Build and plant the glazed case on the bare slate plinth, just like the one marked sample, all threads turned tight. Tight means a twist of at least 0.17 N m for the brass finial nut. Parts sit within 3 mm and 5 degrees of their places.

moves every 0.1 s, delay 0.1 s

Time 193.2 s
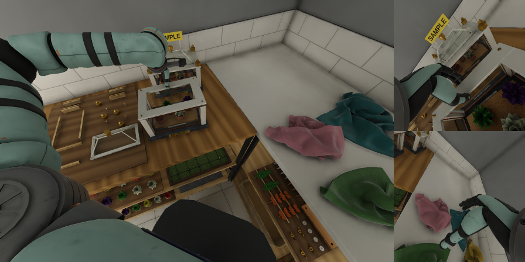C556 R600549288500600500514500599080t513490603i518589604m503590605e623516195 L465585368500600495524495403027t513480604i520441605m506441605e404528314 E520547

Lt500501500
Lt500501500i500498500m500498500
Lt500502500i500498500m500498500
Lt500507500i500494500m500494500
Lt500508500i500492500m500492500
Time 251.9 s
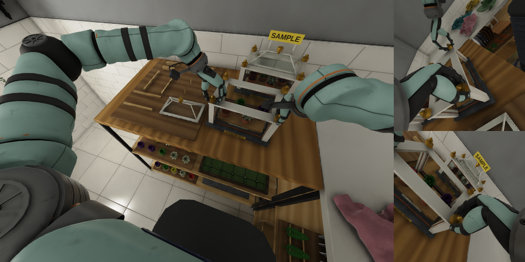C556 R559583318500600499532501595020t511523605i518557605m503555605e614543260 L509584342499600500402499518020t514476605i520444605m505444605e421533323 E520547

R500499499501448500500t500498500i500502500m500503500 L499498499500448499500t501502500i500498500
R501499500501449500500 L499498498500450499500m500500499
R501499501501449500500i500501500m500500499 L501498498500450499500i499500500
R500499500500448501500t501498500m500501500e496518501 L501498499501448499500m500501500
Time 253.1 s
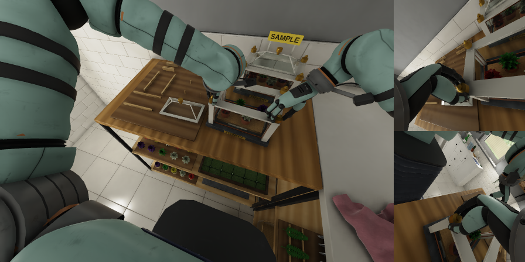C556 R559584318500600501400500493020t514523605i518556605m503555604e612559260 L509584342500600500522500402019t512477605i520444605m505445605e447507319 E520547

R499498499500500500500t499511497m500497500 L500498500t503489497
R499498499500505500500t499507498i500496499m500499500 L500498500500505500500i500504499m500503499
R498498499500525500500 L499498500500525500500
R498499500500545500500e516506477 L499498499500545499500e454520505
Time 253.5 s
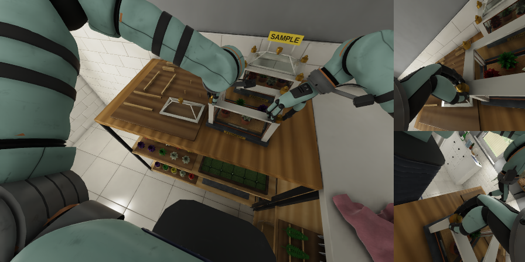C556 R559584318500600500400500502018t513524604i518555605m503555605e613559259 L509584342500600500513500401018t512476604i520445605m505445604e446507320 E520547

R499498500500553500500t500509498i499496499m501498499 L499498499500553499500
R499498499500553500500t501510498i499495499 L499499499500554500500
R499498499501552500500t501511497e510491487 L499499499500553500500
R500498499501552501500t502512497 L499499499499552500500
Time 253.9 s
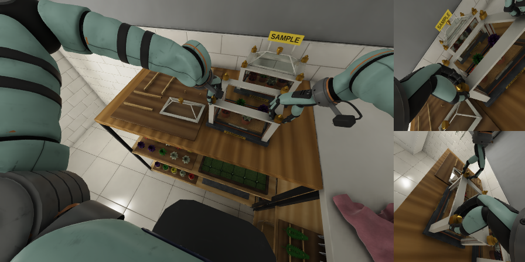C556 R559584318501600499431501573018t511523604i518554605m504554605e621557249 L509584342499600500438499421018t513475604i520444605m505445605e426516321 E520547

R500498499501551501500t503512497 L499499499499551499500
R500498499501549500500 L500499499500550499500e490527504
R499498499500551500500 L500499499500551499500
R499498499500553500500 L500498499500553499500
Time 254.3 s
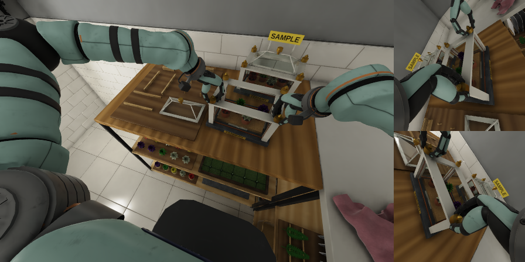C556 R559584318500600500502500600018t511524604i518555605m504555605e620551251 L509584342499600500401499487017t514475604i520444605m505445605e417525320 E520547

R500498499500554499500t503510497i499494498m500496499 L500498498500555499500
R500498499500551499500t503508498i499495499m500496499 L500498497500552500500t500492498i499505499
R500497499500517499500t501503499i500498499m500499499 L500498497500517500500t500497499i500502499m500501499
R500497499499473499500t499500500i500501500m500501500 L500498497500473501500t500501500i500499500m500499500
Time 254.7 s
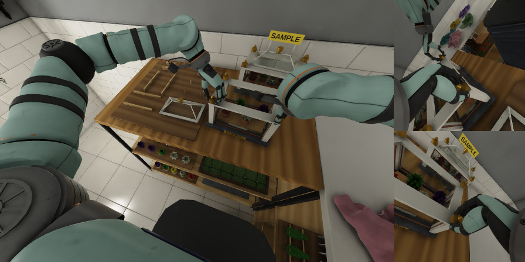C556 R558584317499600501568500574018t512524604i518555605m504555605e610535264 L509583342501600500417501556018t514475604i520444605m505445605e426536324 E520547

R501498497499452499500t500499500m500502500 L500498497501452501500e475479489
R502499498500447499500t499498500i500503500m500502500 L500498497501446501500t501502500i500498500m500498500
R502499499500447499500t499498500i500503500m500502500 L500498498500447500500i500498500
R501500500500448500500m500502500 L500499499500450500500i500499500
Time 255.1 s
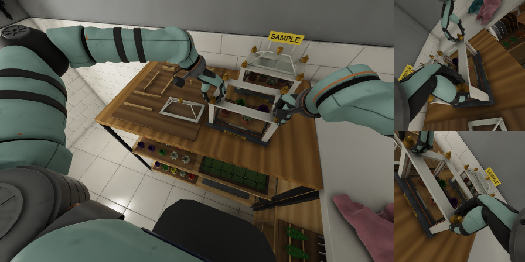C556 R558583318500600499505501600022t511523604i518558605m504558605e618548255 L509584342499600500401499489022t514477604i520442605m505442605e418529321 E520547

R501500501500449500500e506523484 L499499499501450500500i500501500
R501499500500449500500t501498500m500499500 L500498499501449499500t500501500i500501500
R500499500500448501500m500499500 L501497499501447499500
R500499500500447501500t501499500 L501498499502446500500
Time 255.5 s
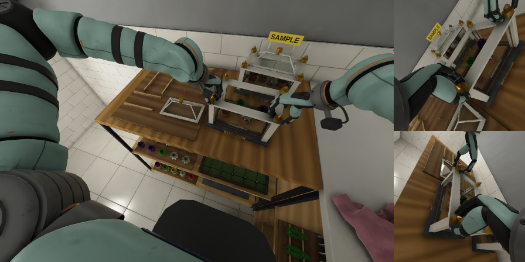C556 R559584318501600500432501574025t511521604i518559605m504559605e621557248 L509584342500600498437498423023t514478604i520442605m505442605e421519320 E520547

R500499500500446500500t501505500i500495500m500496500 L500498499502446501500t499496500i500504500m500504500
R499499499499445500500e478503531 L500497499501445501500e557474497
R498498499499458500500i500495500m500496500 L499497500502457501500
R498497499500480500500t500501499i500499499m500501500 L499497500503480501500t500499500i499499500m500501500
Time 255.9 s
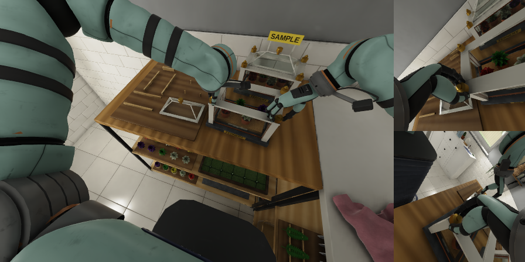C556 R558584318500600500400500502020t513523605i518556606m504555605e614559257 L510584342501600498512498401019t513476604i521445605m505444605e441509320 E520547

R498498499500507499500t500505499i500496499m500500499 L499497499502508500500t501495499i499500500m500502499
R499499499500535499500t500510497i500494498m500499499 L498498498500534500500t502490497i499502499m500504498
R499498498500550500500t501511497i499493498 L498498498500549500500i499504499
R499498498500554500500t502511497m500498500 L498498499501554500500t500490497i500505499m500505498
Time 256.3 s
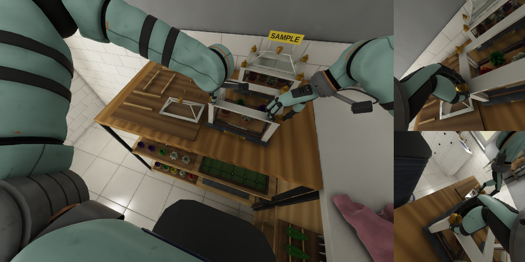C556 R559584318501600500404501528018t511524604i518555605m504554604e615559256 L510584342500600499487499401017t514475604i520445605m505444605e439510320 E520547

R499498499501554500500m500498500e512492482 L498498500501554499500
R499498499501552500500t504510498 L498499499500553499500
R499498499501551501500i500493499 L498498499500552500500
R498498499501551501500 L499498500500551499500t499492498m500506499
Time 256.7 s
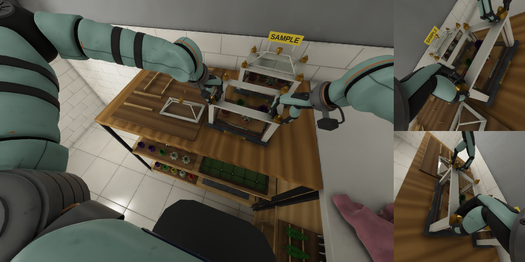C556 R559584318501600499453501589017t511524604i517555605m503553604e621556248 L509584342498600500419498441016t514474604i520445605m505444605e421520320 E520547

R498498499501551500500 L499498501500550499500e496530506
R498498499501552500500 L499498501500551499500
R498498499500554500500 L499498500499554499500
R498498500500554499500 L500498499499555499500
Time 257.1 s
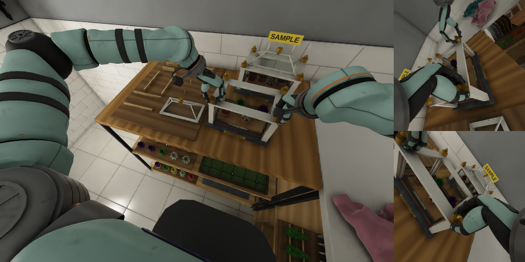C556 R559584318499600500530501595017t511525604i518555606m503554605e618547255 L509584342499600501401498515017t515474604i520446605m505445605e418531322 E520547

R499498500501540498500t503506498i499495498 L500498499499541499500t499494498i499503499m500503498
R499498499501500499500t501502500i500499500m500499500 L500498499500500499500t500499500i500501500m500501500
R499498499500463500500t501500500i500501500m500501500 L500498499501462500500t500501500i500499500m500499500e479484492
R500498498500448500500t501499500i501502500m500502500 L500498498501448501500t500501500i500498500m500499500
